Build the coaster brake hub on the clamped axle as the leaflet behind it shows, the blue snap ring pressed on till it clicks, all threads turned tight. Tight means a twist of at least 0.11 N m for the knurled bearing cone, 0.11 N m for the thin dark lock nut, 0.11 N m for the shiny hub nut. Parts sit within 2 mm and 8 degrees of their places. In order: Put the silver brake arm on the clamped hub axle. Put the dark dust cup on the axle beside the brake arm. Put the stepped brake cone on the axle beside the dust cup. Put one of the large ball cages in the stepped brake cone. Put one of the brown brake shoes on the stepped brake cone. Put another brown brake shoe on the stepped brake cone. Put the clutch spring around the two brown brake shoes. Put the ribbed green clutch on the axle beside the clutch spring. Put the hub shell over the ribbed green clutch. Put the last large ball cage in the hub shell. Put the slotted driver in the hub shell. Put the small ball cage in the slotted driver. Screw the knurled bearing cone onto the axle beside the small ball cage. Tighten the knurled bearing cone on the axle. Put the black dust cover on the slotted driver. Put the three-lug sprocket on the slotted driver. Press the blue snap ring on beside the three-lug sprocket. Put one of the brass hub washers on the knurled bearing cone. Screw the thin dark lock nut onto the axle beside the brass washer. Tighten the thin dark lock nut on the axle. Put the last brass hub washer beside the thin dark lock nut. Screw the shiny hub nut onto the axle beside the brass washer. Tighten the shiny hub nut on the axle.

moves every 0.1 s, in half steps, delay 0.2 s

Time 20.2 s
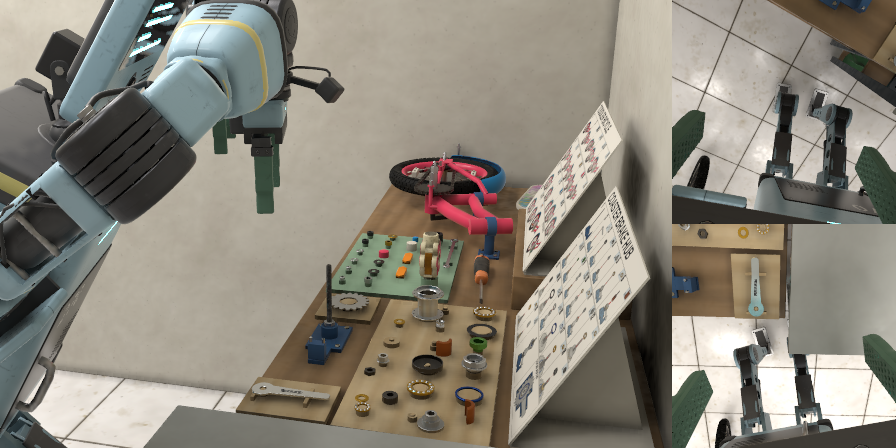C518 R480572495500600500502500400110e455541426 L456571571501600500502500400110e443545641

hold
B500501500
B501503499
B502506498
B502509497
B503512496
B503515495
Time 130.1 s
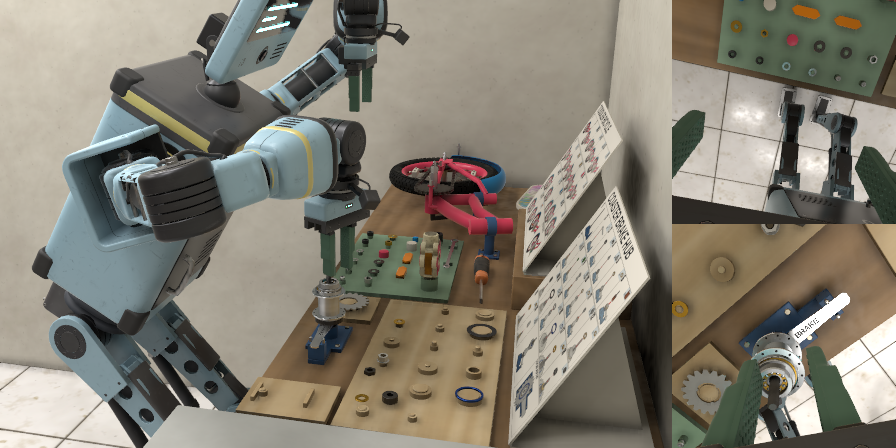C518 R503621550500600500436500423033e453571493 L515571663500600500476500403110e510550732

R536544413498484499500e476516488
R536544413498484499500
R534544412500484500500
R534544412501484498500
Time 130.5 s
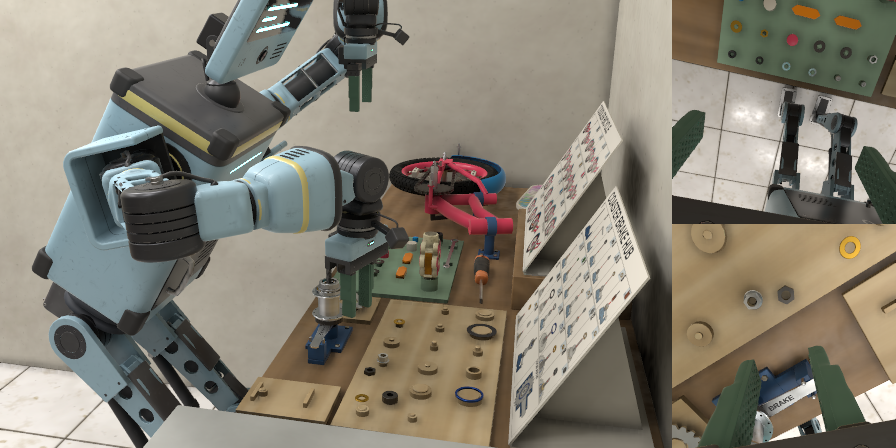C518 R512632529500600500447500415036e446578489 L515571663500600500476500403110e510550732

R533542416499486497500
R531538422498486499500
R525530436498488499500
R517520459
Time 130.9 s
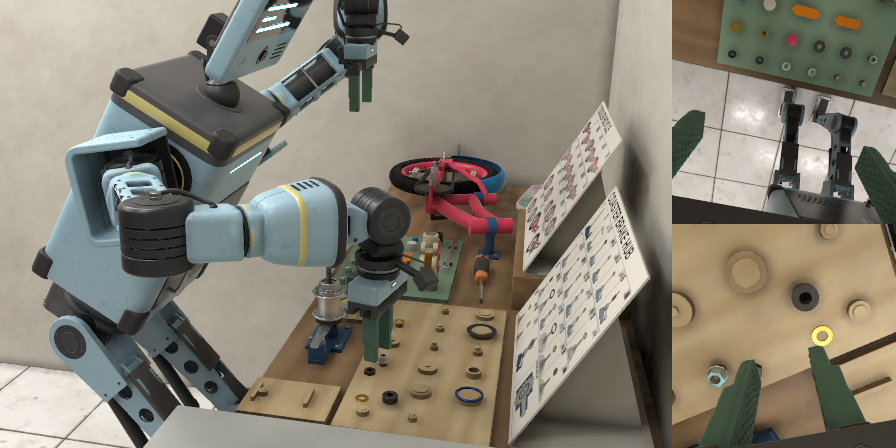C518 R519641511500600501457500410036e445583489 L515571663500600500476500403110e510550732

R511510480498496499500
R504504493
hold
hold
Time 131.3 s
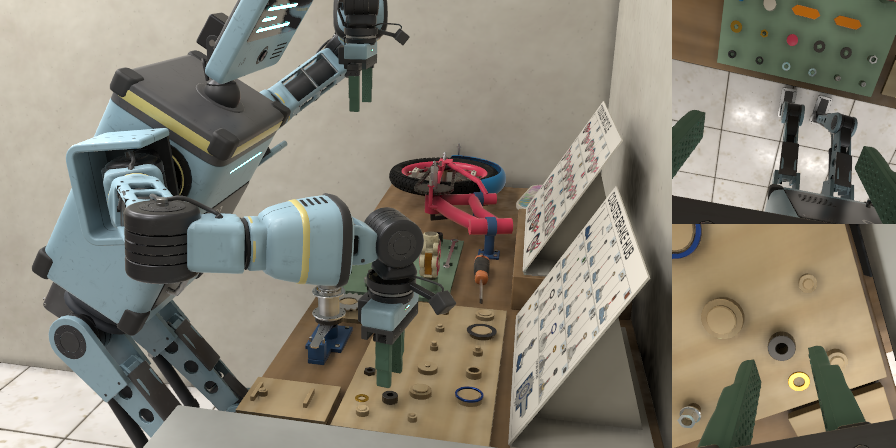C518 R522644506500600500460500408036e446584489 L515571663500600500476500403110e510550732

hold
R502514501502500501497
R501528503502500501495
R501532503
R501526503
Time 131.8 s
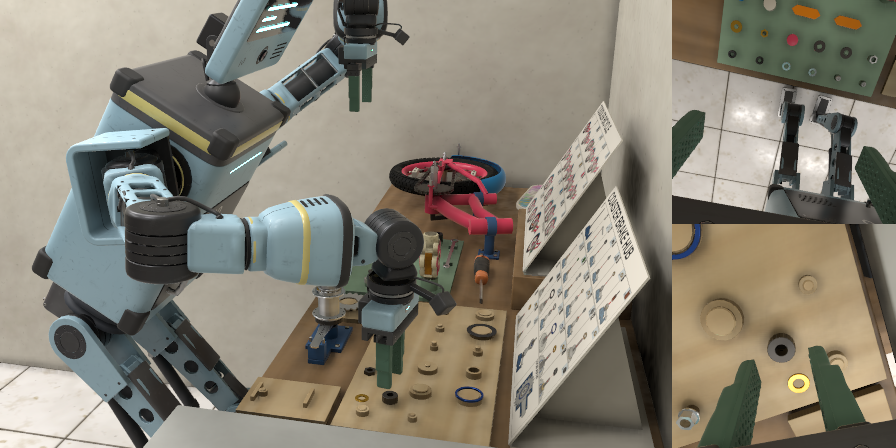C518 R522646506500600501460500408031e447585489 L515571663500600500476500403110e510550732

R499520502
R500516500
hold
R500502500
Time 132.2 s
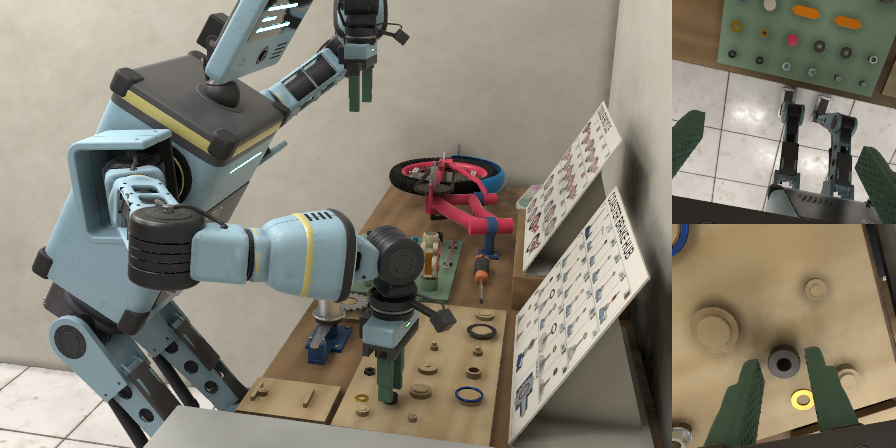C518 R522651506500600501460500408031e447587489 L515571663500600500476500403110e510550732

R500500500501500498469
hold
hold
hold
